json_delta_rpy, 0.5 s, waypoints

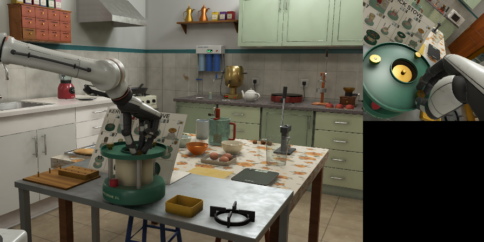R 333 -424 195, 4 -3 -100, 84 -54 5, 15, tips 21 49 175, 34 86 177, 9 84 176, -14 58 82, -31 58 74. Base. Camera -887 -675 483, 98 9 -15, 9 -100 1

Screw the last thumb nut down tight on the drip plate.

{"arm": {"position": {"x": -0.1, "y": -0.2, "z": -1.5}, "rotation": {"roll": 0.3, "pitch": 0.2, "yaw": -19.3}, "grip": 0.00, "thumb": {"thumb_x": 3.4, "thumb_y": 23.8, "thumb_z": -8.1}, "index": {"index_x": -2.5, "index_y": -13.4, "index_z": -4.3}, "middle": {"middle_x": -0.4, "middle_y": -9.8, "middle_z": -4.1}, "ring": {"ring_x": -0.6, "ring_y": 3.5, "ring_z": -2.8}, "little": {"little_x": 0.2, "little_y": 0.4, "little_z": -1.1}}, "base": {"forward": 0.0, "left": -0.2, "turn_left": 0.0}}
